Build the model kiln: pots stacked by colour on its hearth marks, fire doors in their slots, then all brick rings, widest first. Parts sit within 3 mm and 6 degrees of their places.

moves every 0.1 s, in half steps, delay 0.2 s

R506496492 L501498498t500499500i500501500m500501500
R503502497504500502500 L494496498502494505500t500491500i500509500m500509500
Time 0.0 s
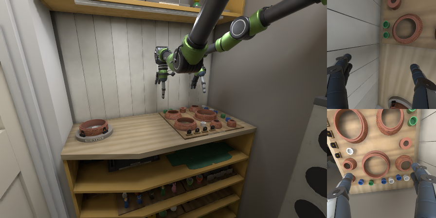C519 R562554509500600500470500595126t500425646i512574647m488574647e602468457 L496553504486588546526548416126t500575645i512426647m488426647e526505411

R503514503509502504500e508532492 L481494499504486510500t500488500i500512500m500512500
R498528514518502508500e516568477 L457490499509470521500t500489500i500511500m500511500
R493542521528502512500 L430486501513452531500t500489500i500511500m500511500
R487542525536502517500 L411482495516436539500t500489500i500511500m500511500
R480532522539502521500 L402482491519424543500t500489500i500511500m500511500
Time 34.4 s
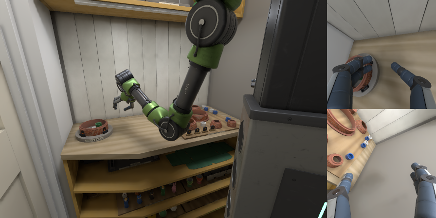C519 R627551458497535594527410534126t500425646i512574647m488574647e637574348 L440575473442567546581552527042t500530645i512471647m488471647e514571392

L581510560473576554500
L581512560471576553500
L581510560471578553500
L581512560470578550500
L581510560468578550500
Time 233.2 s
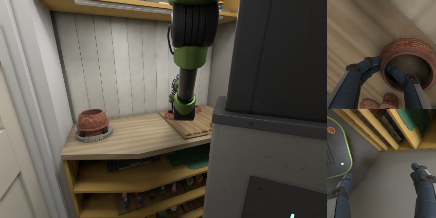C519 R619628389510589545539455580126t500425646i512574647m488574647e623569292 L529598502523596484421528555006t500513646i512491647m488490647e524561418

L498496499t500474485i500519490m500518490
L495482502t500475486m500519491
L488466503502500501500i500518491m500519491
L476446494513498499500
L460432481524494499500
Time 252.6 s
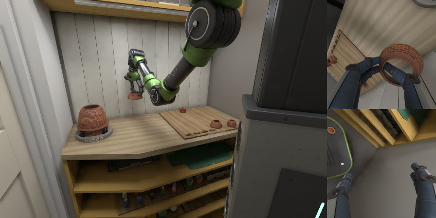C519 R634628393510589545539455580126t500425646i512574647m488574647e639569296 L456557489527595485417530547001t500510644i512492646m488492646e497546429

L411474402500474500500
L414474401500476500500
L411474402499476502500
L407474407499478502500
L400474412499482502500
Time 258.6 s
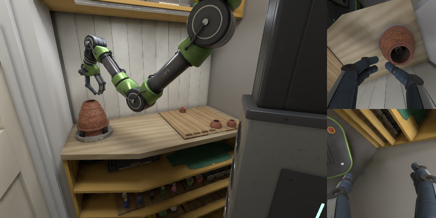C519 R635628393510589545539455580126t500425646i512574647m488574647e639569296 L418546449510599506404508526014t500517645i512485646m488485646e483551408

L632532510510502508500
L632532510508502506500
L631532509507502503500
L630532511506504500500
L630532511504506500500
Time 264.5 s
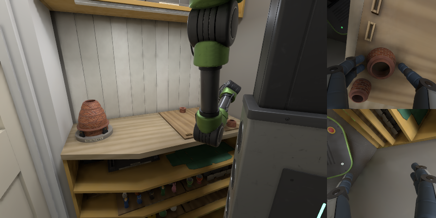C519 R635628393510589545539455580126t500425646i512574647m488574647e639569296 L583599466500600500446500584074t500546645i512455646m488455647e546574386

hold
Lt500495500i500505500m500505500
Lt500495500i500505500m500505500
Lt500495500i500505500m500505500
Lt500495500i500505500m500505500
Lt500499500i500505500m500499500
Lt500495500i500504500m500504500
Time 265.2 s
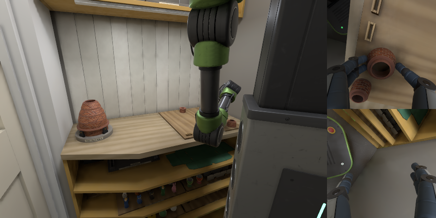C519 R635628393510589545539455580126t500425646i512574647m488574647e639569296 L583599466500600500446500584060t500539645i512462647m488461647e546574386

Lt500484497i500511498m500512498
Lt500474493i500518496m500520496
L498492499t500473493i500520496m500521496
L499480497t500473492i500522495m500523495
L490456498t500474493
L474428495
L446416495500498500500
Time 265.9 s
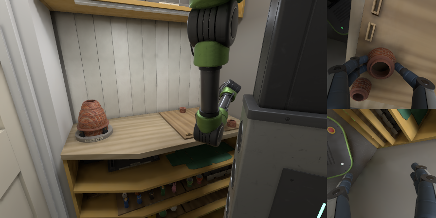C519 R635628393510589545539455580126t500425646i512574647m488574647e639569296 L583596466500600500446500584056t500536645i512463646m488462646e546574387

L412420491500494500500
L387436489500490500500
L371452487500486500500
L367460485500482500500
L365464485499480502500
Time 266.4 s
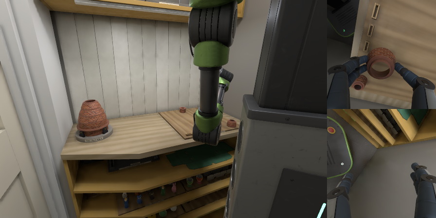C519 R635628393510589545539455580126t500425646i512574647m488574647e639569296 L564581465501600500442500581056t500536645i512463646m488462646e543574387

L367464485501478503500
L365466485501476503500
L365466485499476502500
L365466486499476502500
L365464486499476502500
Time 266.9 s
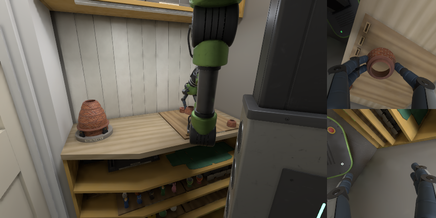C519 R635628393510589545539455580126t500425646i512574647m488574647e639569296 L535573462501600500429500571056t500536645i512463646m488462646e538574385

L365466486499476502500
L365464486499476502500
L365464486501476503500
L365464486501476503500
L365464485501474503500
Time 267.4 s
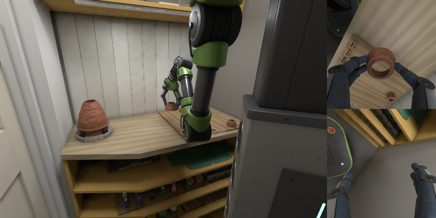C519 R635628393510589545539455580126t500425646i512574647m488574647e639569296 L506566460501600500418500557056t500536645i512463646m488462646e532573392

L365464485500474500500
L365464486500476500500
L365464486499476502500
L367464485499476502500
L367464485499476502500
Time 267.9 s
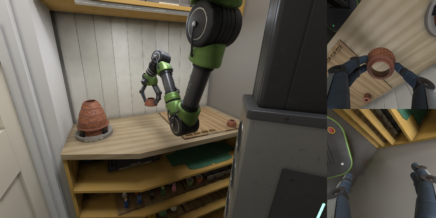C519 R635628393510589545539455580126t500425646i512574647m488574647e639569296 L474558457501600500408501539056t500536645i512463646m488463646e520569402

L367464485501476503500
L367464485501476503500
L368464483501476503500
L368464483499476502500
L368462483499478502500
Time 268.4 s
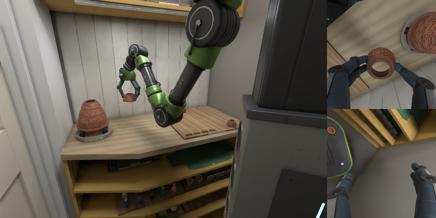C519 R634628393510589545539455580126t500425646i512574647m488574647e639569296 L447551454500600500403500524056t500536645i512463646m488463646e502561409

L367462485501480503500
L367462485502484501500
L374470486502488501500
L384480486
L410496488501496503500
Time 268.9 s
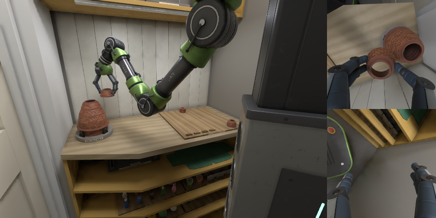C519 R634628393510589545539455580126t500425646i512574647m488574647e639569296 L418544452501600500400501510056t500536645i512463646m488463646e484549413

L442512493
L471518496
hold
hold
hold
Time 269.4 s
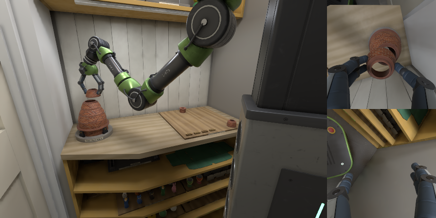C519 R634628393510589545539455580126t500425646i512574647m488574647e639569296 L405546450500600500400500508056t500536645i512463646m488463646e478544412

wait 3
L503498497
L505496498
hold
L503496497
hold
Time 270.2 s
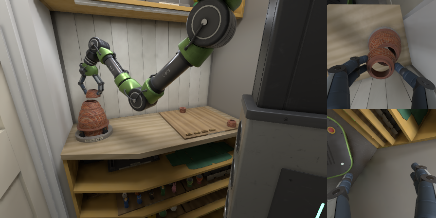C519 R634628393510589545539455580126t500425646i512574647m488574647e639569296 L405546450500600500400500508056t500536645i512463646m488462646e479545412

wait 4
L490506493
L478514491498500499500
L472520488
L478522491
L488520493
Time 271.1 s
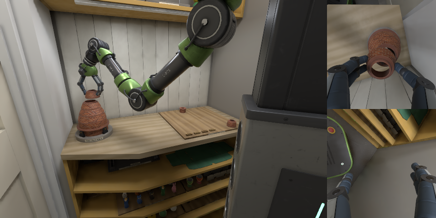C519 R635628393510589545539455580126t500425646i512574647m488574647e639569296 L403548450500600500400500508056t500536645i512463646m488462646e478544411

L495520496
L499514497500502500500
L501512498
hold
hold
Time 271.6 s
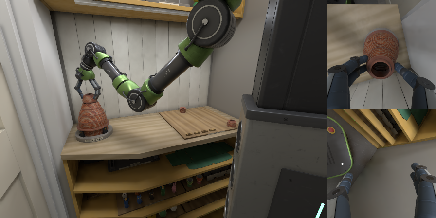C519 R635628393510589545539455580126t500425646i512574647m488574647e639569296 L401553449500600499400500509056t500536645i512463646m488462646e478545410

hold
Lt500480496i500517497m500517497
Lt500493499i500506499m500506499
Lt500501500i500499500m500499500
Lt500502500i500498500m500498500
Lt500503500i500497500m500497500
Lt500504500i500496500m500496500
Lt500508500i500493500m500493500
Lt500506500i500495500m500496500
Li500497500m500498500
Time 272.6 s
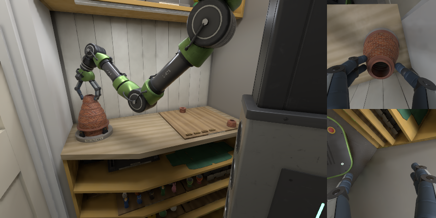C519 R634628393510589545539455580126t500425646i512574647m488574647e639569296 L401553449500600499400500509067t500542645i512458646m488457646e478546410

hold
L503496497
L503484497
L501470498
L501454498
L503444497502500501500
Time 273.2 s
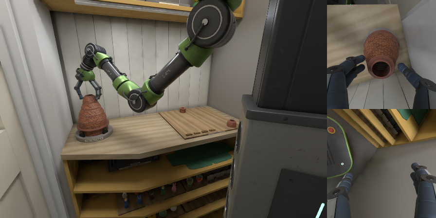C519 R634628393510589545539455580126t500425646i512574647m488574647e639569296 L401551449500600499400500509073t500545645i512456646m488455646e478545410

L518436499507500509500
L539434499513502521500
L575454503519506527500
L607478504520510526500
L627504508517512520500
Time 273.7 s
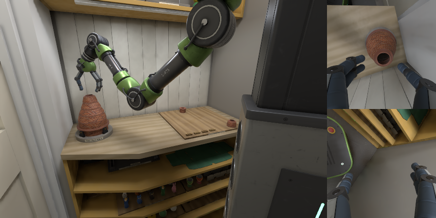C519 R634628393510589545539455580126t500425646i512574647m488574647e639569296 L406539449491599506401490510073t500545645i512456646m488455646e480546411

L633520508514512513500
L632530510510510507500
L631534509508508501500
L631534509508508497500
L631532509509508495500
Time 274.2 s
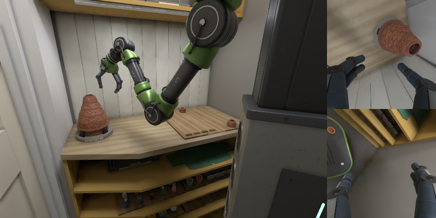C519 R635628393510589545539455580126t500425646i512574647m488574647e639569296 L434542452481597517404478516073t500545645i512456646m488455646e500562405

L631532509507510494500
L631532509504510491500
L631532509502512490500
L629532509502512490500
L629532509500514489500
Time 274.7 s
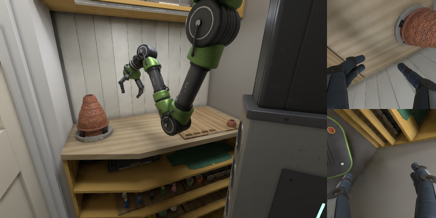C519 R635628393510589545539455580126t500425646i512574647m488574647e639569296 L462550454486596523404481522073t500545645i512456646m488455646e517570398

L629532509500516489500
L628532511498520488500
L628532511498522490500
L628530511497524492500
L628532511497524492500
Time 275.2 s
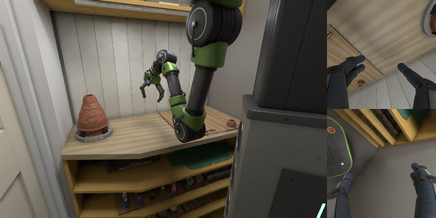C519 R635628393510589545539455580126t500425646i512574647m488574647e639569296 L490557457496597524407488534073t500545645i512456646m488455646e529573390

L628532511496526494500
L628532511496528494500
L628532511495530496500
L628532511495530496500
L630532511496530498500
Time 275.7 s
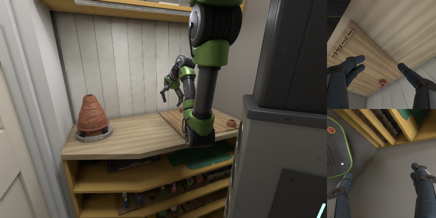C519 R635628393510589545539455580126t500425646i512574647m488574647e639569296 L518564460504598520415492552073t500545645i512456646m488455646e536575381

L630532511496530498500
L630532511496530498500
L628532511496530498500
L627532512497528501500
L629532513497528501500
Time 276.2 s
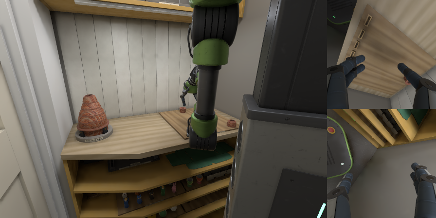C519 R635628393510589545539455580126t500425646i512574647m488574647e639569296 L547571462508598516428494570073t500545645i512456646m488455646e538575379

L630532511497524501500
L630532511496522500500
L630532511495520502500
L629532513494520504500
L629530513491520505500
